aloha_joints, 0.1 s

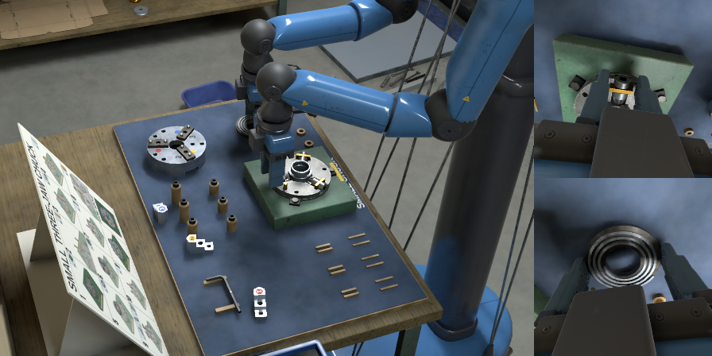R joints -2 -11 104 0 -93 12, 363 -205 32, 0 0 -100, -17 -99 0, 88. L joints -30 5 96 0 -101 30, 413 20 83, -1 0 -100, 0 -100 0, 33. Torso joints 828. Base. Camera 933 1249 1250, -29 -69 -66, -93 35 4
[-0.531, 0.084, 1.672, 0.003, -1.761, 0.530, 0.35, -0.040, -0.200, 1.813, -0.001, -1.615, 0.208, 0.93, 0.828, 0.000, 0.000, 0.000]

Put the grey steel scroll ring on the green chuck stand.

[-0.506, 0.094, 1.701, 0.003, -1.799, 0.484, 0.35, -0.079, -0.200, 1.877, -0.001, -1.678, 0.079, 0.83, 0.828, 0.000, 0.000, 0.000]
